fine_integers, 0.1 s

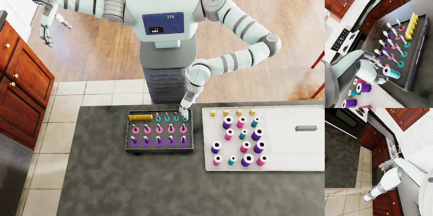R 327 -358 466, 0 0 -100, 83 -56 0, 81, tips 13 -10 103, 18 89 104, 3 90 105. L 470 91 129, 0 0 -100, -86 51 0, 33, tips 12 -17 104, 18 -62 105, 3 -62 105. Base. Camera 952 82 1046, -47 -9 -88, -2 100 -10
32745,-35754,46560,-27748,-14659,-19,8060,1261,-1033,10330,1783,8897,10428,339,8962,10528,46985,9099,12898,-15541,27239,6,3264,1222,-1680,10442,1820,-6201,10527,312,-6207,10482,0,0,0

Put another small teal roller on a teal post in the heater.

32715,-35777,46556,-27753,-14662,-19,8060,1258,-1031,10331,1785,8896,10429,337,8960,10529,48188,12637,14033,-15192,27437,36,3412,1233,-1649,10443,1818,-6301,10525,313,-6309,10480,-3,-16,-4
